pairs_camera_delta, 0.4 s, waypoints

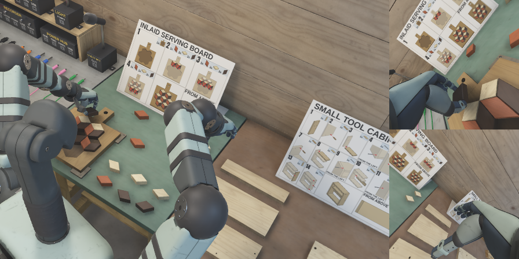R 52 31 1086, -10 68 73, 67 -49 55, 81, tips 13 -10 103, 18 89 104, 3 90 105, -11 90 102. L -378 -71 1480, -9 67 74, -57 58 -59, 15, tips 13 -21 104, 13 -59 105, 6 -38 53, -9 -36 47. Base. Camera 1145, 10 -67 -73

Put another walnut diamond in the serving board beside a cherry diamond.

R: position x=+0 y=+0 z=+0 rotation rx=+0.1 ry=+0.0 rz=+0.0 | L: position x=-48 y=+32 z=-37 rotation rx=+1.9 ry=-14.0 rz=-15.2 grip=-15 thumb thumb_x=+1 thumb_y=-13 thumb_z=-3 index index_x=+2 index_y=+13 index_z=-3 middle middle_x=+0 middle_y=+1 middle_z=+0 ring ring_x=+0 ring_y=+0 ring_z=+0 | base forward=+0 left=+0 turn_left=+0.0
